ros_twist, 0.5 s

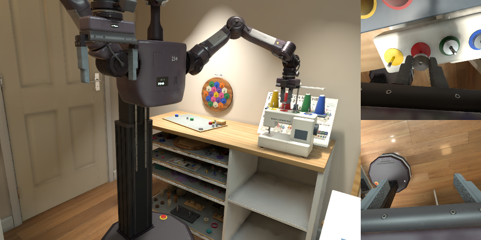R 399 -433 1201, 0 0 -100, 0 -100 0, 110. L 417 612 1030, 0 0 -100, 98 -18 0, 27. Base. Camera 905 -739 1251, -66 71 -25, 73 69 3

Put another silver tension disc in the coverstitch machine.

right_twist: {linear: {x: 0.000, y: 0.000, z: 0.000}, angular: {x: 0.00, y: 0.00, z: 0.00}}
right_gripper: {position: 0.110}
left_twist: {linear: {x: -0.002, y: 0.000, z: -0.013}, angular: {x: 0.01, y: -0.01, z: 0.00}}
left_gripper: {position: 0.023}
cmd_vel: {linear: {x: 0.000, y: 0.000}, angular: {z: 0.000}}
